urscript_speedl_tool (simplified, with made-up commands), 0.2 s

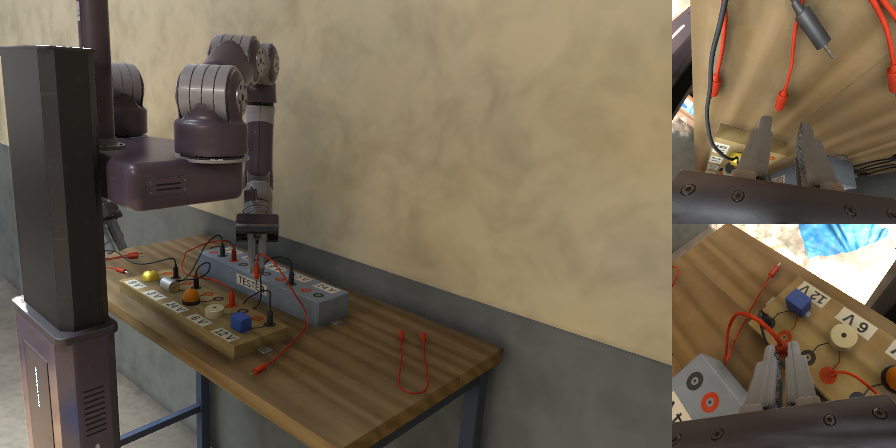R -156 402 1179, 9 71 -70, -99 -1 -13, 10. L -572 461 1461, 48 85 -24, 44 0 90, 27. Base. Camera 1348, 1 25 97, 100 -5 0

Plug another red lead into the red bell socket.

right: speedl(in_tool([0.082, -0.008, 0.085, 0.03, 0.01, -0.03]), a=5)
right: rq_move(254)
left: speedl(in_tool([0.000, 0.000, 0.000, 0.00, 0.00, 0.00]), a=5)
left: rq_move(181)
set_base([0.000, 0.000, 0.00])
